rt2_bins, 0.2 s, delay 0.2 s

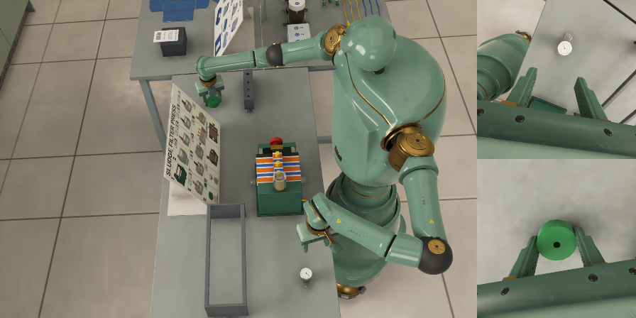R 496 -520 16, -2 0 -100, -100 -4 2, 51. L 370 337 237, 0 0 -100, 100 -1 0, 56. Base. Camera 668 910 1584, -10 -57 -81, -96 27 -7

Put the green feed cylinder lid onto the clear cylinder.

0 128 129 132 128 128 128 159 128 128 128 128 128 128 126 128 128 128
